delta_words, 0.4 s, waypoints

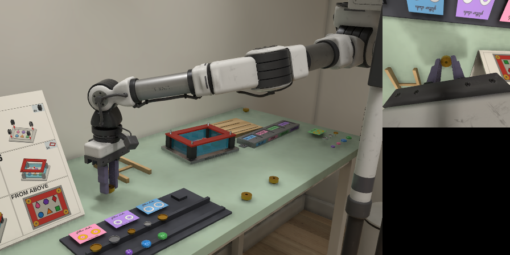R -186 459 915, 0 100 -1, -47 -1 -88, 24. Base. Camera 499, 1 32 95, 100 -3 0

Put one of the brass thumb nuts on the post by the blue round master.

R right 55 up 37 away 69 ccw 24 close 9 B500500500
